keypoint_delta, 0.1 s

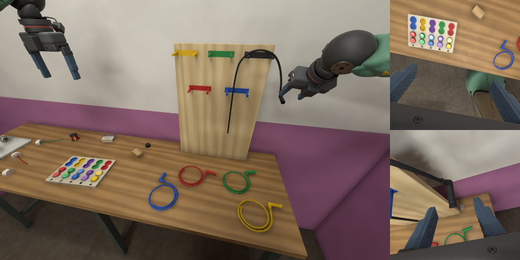R 345 197 522, 3 72 70, 97 13 -18, 54. L -452 132 531, 0 100 0, 98 0 -20, 110. Camera 626, 0 56 83, 100 0 0

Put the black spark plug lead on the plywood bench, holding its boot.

R498511511 L500500500500500500500500499
